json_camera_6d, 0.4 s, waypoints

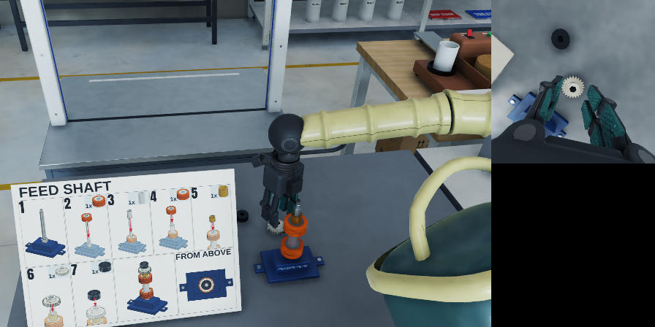R 81 118 1149, -5 79 61, 78 -36 51, 44. Base. Camera 850, 4 -79 -61
{"arm": {"position": [0.081, 0.118, 1.149], "rotation": [-0.624, -0.503, 0.598, 0.780, -0.356, 0.515], "gripper": 0.044}, "base": [0.000, 0.000, 0.000]}

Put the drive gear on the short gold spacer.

{"arm": {"position": [0.081, 0.140, 1.165], "rotation": [-0.624, -0.503, 0.598, 0.780, -0.356, 0.515], "gripper": 0.041}, "base": [0.000, 0.000, 0.000]}
